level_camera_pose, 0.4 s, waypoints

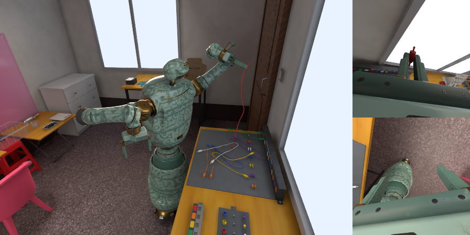R -220 601 758, 0 100 1, -92 1 -40, 110. L 369 289 1079, 75 33 -57, -46 -37 -81, 12. Base. Camera 860, -2 48 88, 100 5 0
R445650439500600501408501460110 L592572520575533443454463419012 B500500500

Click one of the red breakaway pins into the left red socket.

L598598541552571452465466413000
